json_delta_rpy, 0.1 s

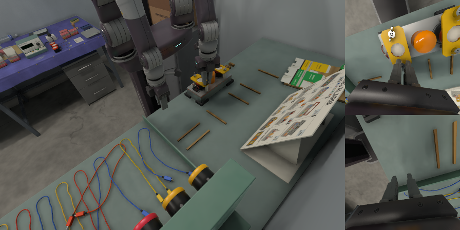R 341 -202 101, 0 0 -100, 99 -14 0, 27. L 385 28 112, -1 0 -100, 47 88 -1, 12. Base. Camera 807 -448 618, -56 34 -75, 64 76 -13

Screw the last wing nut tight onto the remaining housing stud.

{"left": {"rotation": {"roll": 0.0, "pitch": 0.0, "yaw": -11.8}, "grip": 0.00}}
